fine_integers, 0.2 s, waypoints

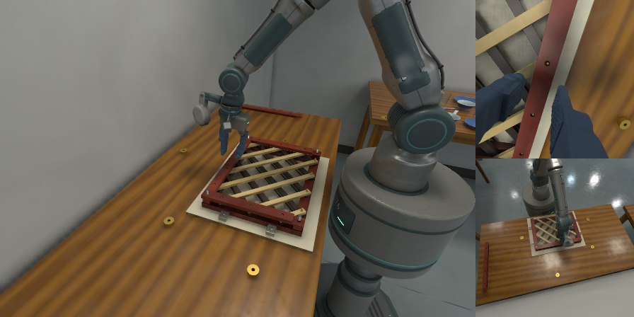R 538 -137 108, 11 -5 -99, 92 -38 12, 37. Base. Camera 522 604 576, -3 -83 -56, -100 2 2
53776,-13727,10815,25305,16818,959,3706,0,0,0

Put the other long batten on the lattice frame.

53701,-13780,10835,25194,16961,1052,3706,-3948,-9333,36
